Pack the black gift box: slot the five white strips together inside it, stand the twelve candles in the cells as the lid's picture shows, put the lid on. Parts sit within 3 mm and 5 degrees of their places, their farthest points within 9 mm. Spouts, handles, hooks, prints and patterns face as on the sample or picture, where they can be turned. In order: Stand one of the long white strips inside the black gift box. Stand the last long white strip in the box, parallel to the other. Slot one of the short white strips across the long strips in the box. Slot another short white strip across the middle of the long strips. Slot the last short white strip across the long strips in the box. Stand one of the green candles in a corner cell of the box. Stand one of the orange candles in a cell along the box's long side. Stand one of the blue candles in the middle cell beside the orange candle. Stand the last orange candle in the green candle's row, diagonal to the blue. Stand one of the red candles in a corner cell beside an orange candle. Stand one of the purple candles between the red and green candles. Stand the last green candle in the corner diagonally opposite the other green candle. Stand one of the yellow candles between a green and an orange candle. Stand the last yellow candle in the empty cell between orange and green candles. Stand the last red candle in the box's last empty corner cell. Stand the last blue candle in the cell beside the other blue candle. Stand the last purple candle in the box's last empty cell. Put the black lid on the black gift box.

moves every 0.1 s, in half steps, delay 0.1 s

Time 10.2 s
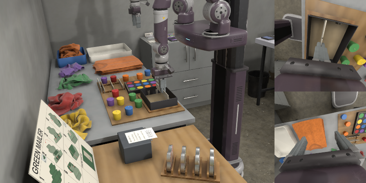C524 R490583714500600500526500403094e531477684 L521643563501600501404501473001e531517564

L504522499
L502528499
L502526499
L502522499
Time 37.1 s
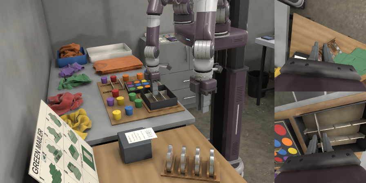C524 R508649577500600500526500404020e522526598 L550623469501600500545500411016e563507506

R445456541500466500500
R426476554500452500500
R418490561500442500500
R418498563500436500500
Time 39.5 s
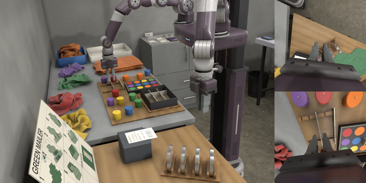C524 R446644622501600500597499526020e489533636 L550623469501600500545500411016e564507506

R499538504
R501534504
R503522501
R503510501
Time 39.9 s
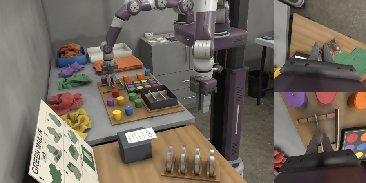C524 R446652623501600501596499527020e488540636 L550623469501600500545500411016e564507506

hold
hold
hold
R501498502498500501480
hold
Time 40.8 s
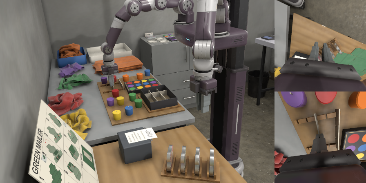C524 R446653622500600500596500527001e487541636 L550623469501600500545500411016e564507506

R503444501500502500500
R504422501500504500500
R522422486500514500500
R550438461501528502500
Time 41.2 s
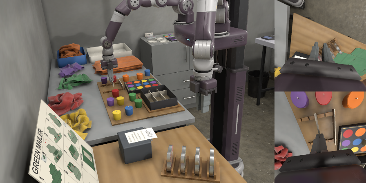C524 R446642622500600500597500525001e489531637 L550623469501600500545500411016e564507506

R570460441501540502500
R580482433498550501500
R582494432496556501500
R582498432496560501500
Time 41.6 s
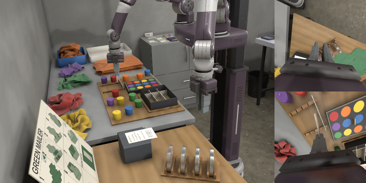C524 R459633611498600500600502497001e497519629 L551623469501600500545500411016e564507506

R583500430496564499500
R583500430494566500500
R584500432493566498500
R583498430493566498500
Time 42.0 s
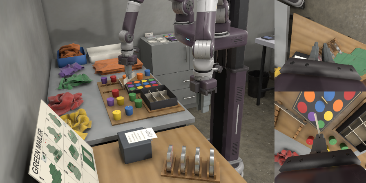C524 R477633595496600498588503452001e506515617 L550623469501600500545500411016e563507506

R584500432495564498500
R584500432494562496500
R584502432496556495500
R584504432496550495500
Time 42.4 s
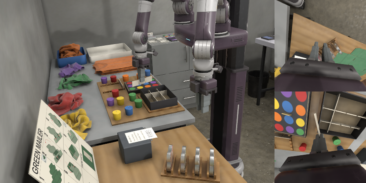C524 R494633580496600496556499417001e518514607 L550623469501600500545500411016e563507506

R576506439497540499500
R557510452502528506500
R536510470503516508500
R517504488501506504500
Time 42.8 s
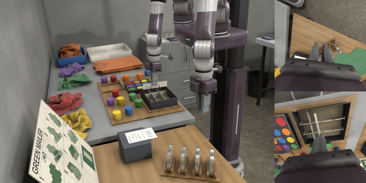C524 R510635567494600497528499404001e529516598 L550623469501600500545500411016e563507506

hold
hold
hold
hold
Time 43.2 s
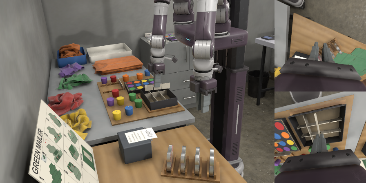C524 R512635565492600498526500403001e531517596 L550623470501600500545500411016e563507506

hold
hold
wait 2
R499510504
R499520504
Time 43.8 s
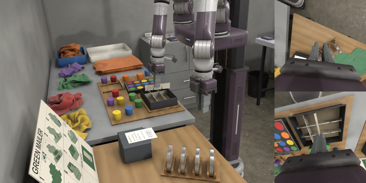C524 R512636565492600498526500403001e531517596 L550623469501600500545500411016e563507506

R499520504
R501514502
R503510503
R506506504499500498500
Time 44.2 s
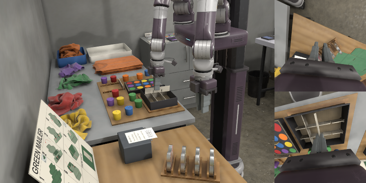C524 R511640565492600498526500403001e530521595 L550623469501600500545500411016e563507506

R505506502500500494500
R501508502501500491500
R501512502503500490500
R500514500501500491500
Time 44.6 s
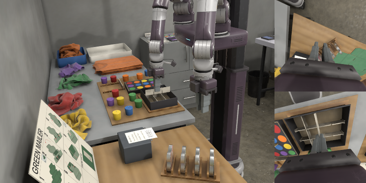C524 R512642565497600499526500403001e529523595 L550623469501600500545500411016e563507506

R501516502
R501518502500500500500
R501522502
R501526502
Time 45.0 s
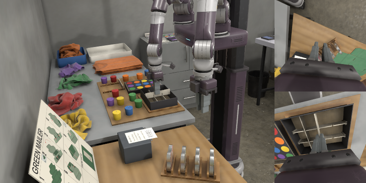C524 R511646565500600500526500403001e527527595 L550623469501600500545500411016e563507506

R501528504
R501526504
R501528504
R501532504
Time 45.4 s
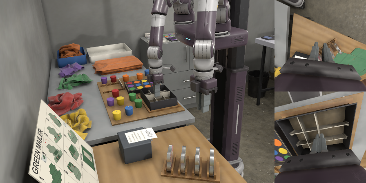C524 R511649565499600499526500403001e527530594 L551622470500600500545500411016e563507506

hold
R502532506
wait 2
R497500499500500500500 L497500499
hold
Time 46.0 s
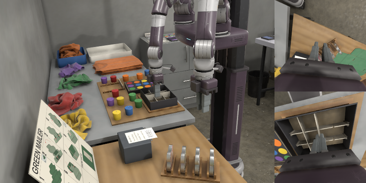C524 R511649565499600499526500403002e527530594 L551623470500600500545500411016e563507505

hold
hold
hold
hold
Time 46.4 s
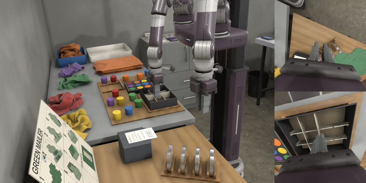C524 R511649564499600500526500403001e527530594 L551623469501600500545500411016e563507506

hold
R500500506
R499500509
L501498504
hold
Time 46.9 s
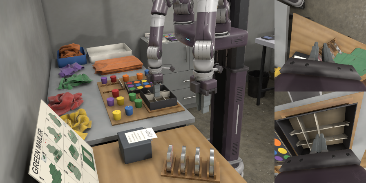C524 R511649565499600499526499403001e527530594 L551623469501600500545500411016e563507506

R499506504
R499512504
R499520504
R499528504
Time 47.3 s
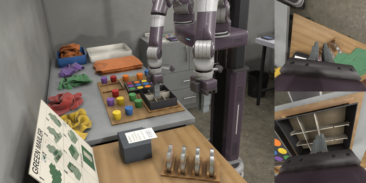C524 R511649565500600499526499403001e527530594 L551623470501600500545500411016e563507506

R499534504
R499538504
hold
R497486497500500500500
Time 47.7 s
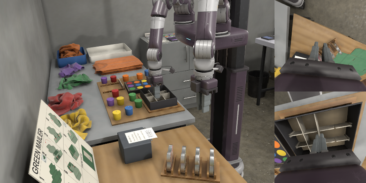C524 R511652565500600500526500403002e526533594 L551623470500600500545500411016e563507505

hold
R497488499
hold
hold
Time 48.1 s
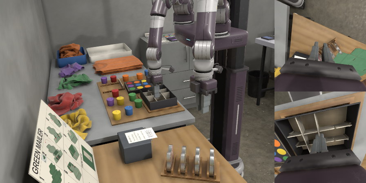C524 R511650565501600500526500403001e526531594 L551623469501600500545500411016e563507506

R499500503
R501504504499500503500
R501506504
R501508504
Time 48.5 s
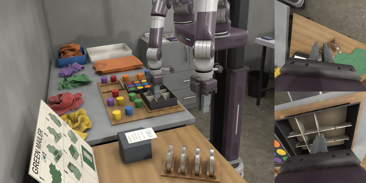C524 R511651565500600499526499403001e526531594 L551623469501600500545500411016e563507506

R501508502
R501508502
R501506502
R501508502
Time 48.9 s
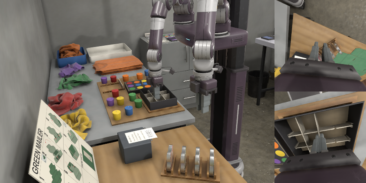C524 R511652565500600500526500403001e526533594 L551623469501600500545500411016e563507506

hold
hold
R501508502500500500515
hold
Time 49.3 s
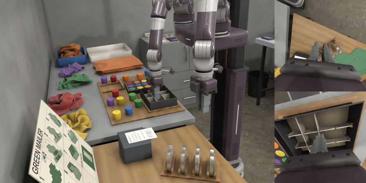C524 R511652565500600500526500403001e526533594 L551623470501600500545500411016e563507506

hold
hold
hold
hold
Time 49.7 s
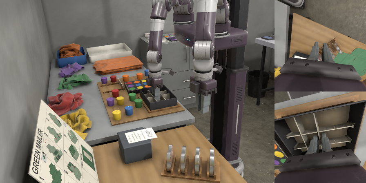C524 R510654565500600500526500403016e526534593 L550623469501600500545500411016e563507506

hold
hold
R501478502
R500456506498502501500
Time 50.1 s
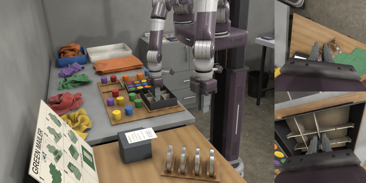C524 R511653565500600500526500403016e526534593 L551623469501600500545500411016e563507506

R488440519499508503500
R473438537500518500500
R454454561500534500500
R437476580502546499500
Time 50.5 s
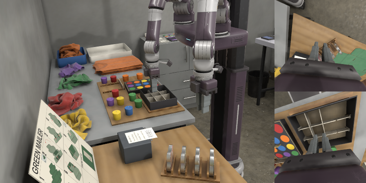C524 R507641570499600499516499401016e525523597 L551623469501600500545500411016e563507506

R431492586502556499500
R430498589500562500500
R430500591500566500500
R432498588500570500500
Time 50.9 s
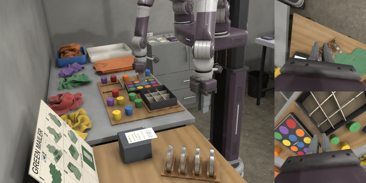C524 R492639588500600499474499403016e514519608 L550623469501600500545500411016e563507506

R432498588500572500500
R432500588502570499500
R430500589503568501500
R430500589501566502500
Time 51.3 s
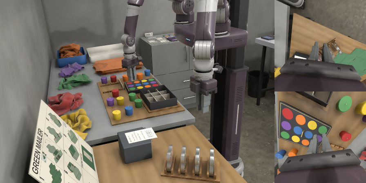C524 R477639607500600499429499430016e503518621 L551623469501600500545500411016e564507506

R430504589501560502500
R433506586502552499500
R445510571502538499500
R459512553501524502500
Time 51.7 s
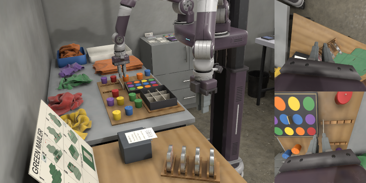C524 R462640625500600499406500465016e494521635 L550623470501600500545500411016e564507506

R478508529
R495502510
hold
hold
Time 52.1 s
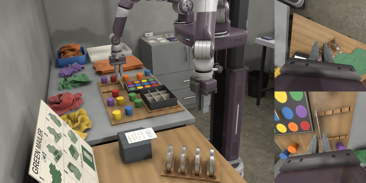C524 R458642630500600499404499472016e491524640 L551623469501600500545500411016e564507505

hold
hold
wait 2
R503512497500504500500
R504528492500508500500
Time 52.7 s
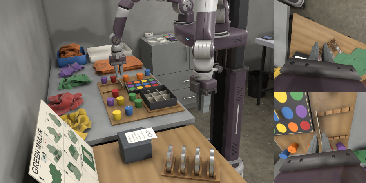C524 R458642630499600499404499471016e491524640 L550623469501600500545500411016e564507505

R504538494
R502540499
R501532502500500500500
R501522504
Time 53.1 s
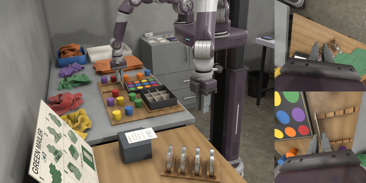C524 R459650628500600500403500475016e490531638 L550623469501600500545500411016e564507505

R501510502
hold
hold
hold
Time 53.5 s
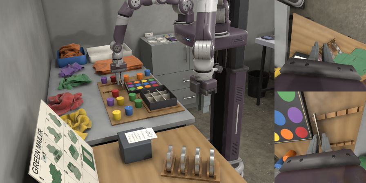C524 R459653628500600500403500475016e489534638 L551623469501600500545500411016e564507505

R501498504500500500484
hold
hold
hold
R501488502
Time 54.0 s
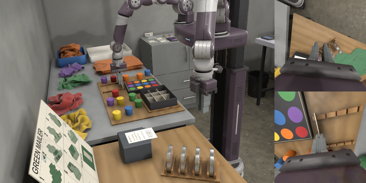C524 R459653629500600500403500475001e489534638 L551623469501600500545500411016e564507505

R501468502
R502446499
R504426499500496500500
R515426484500488500500
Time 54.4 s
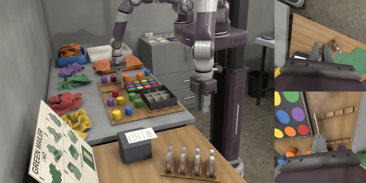C524 R459647628500600500403500475001e491528639 L550623469501600500545500411016e564507505

R536438458500476500500
R551460435500466500500
R558480424498460501500
R563494420498454501500
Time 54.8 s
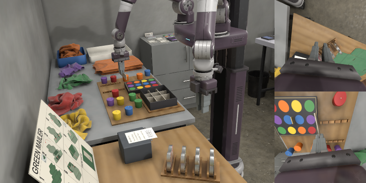C524 R465634620499600500409499459001e497515633 L551623469501600500545500411016e564507505

R563500420498448501500
R563500420498444501500
R565500420498442501500
R565500420498442501500
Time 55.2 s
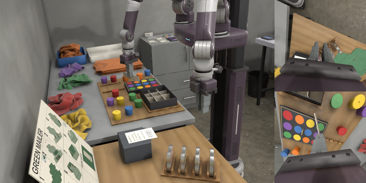C524 R478633602498600499430498428001e506513621 L550623469501600500545500411016e564507506

R563500420498442501500
R563500420498440501500
R564500418498442501500
R565500420498444501500
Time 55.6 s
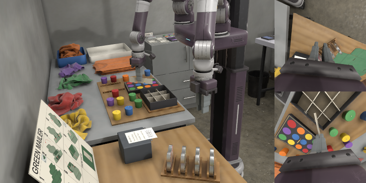C524 R491633584497600498468497405001e515514610 L551623469501600500545500411016e563507506

R563500420498448501500
R563500420498454501500
R563504420499458503500
R555508429499464504500
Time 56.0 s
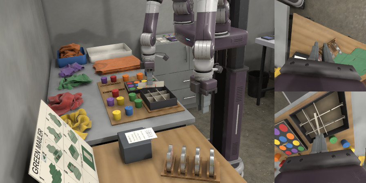C524 R505633566497600497506497400001e526517600 L551623469501600500545500411016e563507506

R543510447503476508500
R528508467503488509500
hold
R504500499498498501500
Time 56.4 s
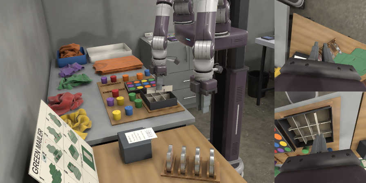C524 R514635554492600498525500403001e534522593 L551623469501600500545500411016e563507506

hold
hold
hold
hold
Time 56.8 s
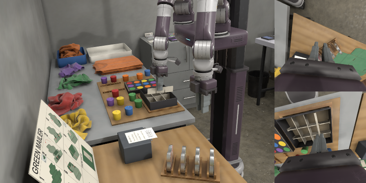C524 R514635554492600498526500403001e535522593 L550623469501600500545500411016e563507506

hold
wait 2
R498510501
R497520499
R498520501
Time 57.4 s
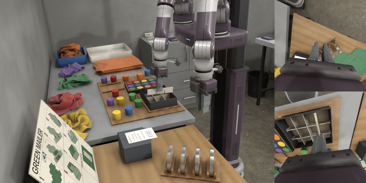C524 R514637553492600498526500403001e534523593 L551623469501600500545500411016e563507506

R499514503
R503510503
R506506504499500498500
R503506503502500493500
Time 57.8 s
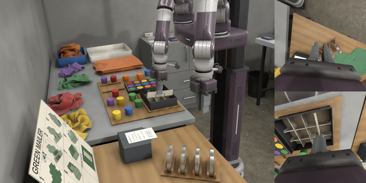C524 R514640553492600498526500403001e534526592 L550623469501600500545500411016e563507506

R501508502503500490500
R500510500501500491500
R498512501500500494500
R499514503
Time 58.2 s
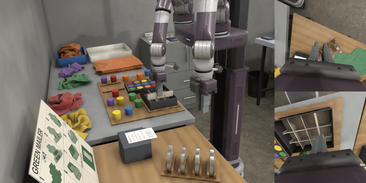C524 R514643553499600499526500403001e532529592 L550623469501600500545500411016e563507506

R501518502
R501518502500500500500
R501512502
R501508502
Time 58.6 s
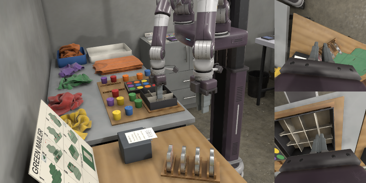C524 R514646553500600499526500403001e531533591 L551623469501600500545500411016e563507506

hold
hold
hold
R499500503
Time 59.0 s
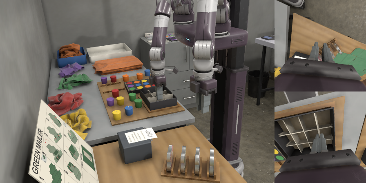C524 R514647553500600499526500403001e531534591 L551623469501600500545500411016e563507506

hold
hold
R499502504
hold
R498506505
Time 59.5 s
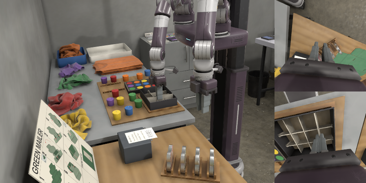C524 R514647553500600499526499403001e531534591 L551623469501600500545500411016e563507506

R499510504
R499514503
R499516503
R499520503
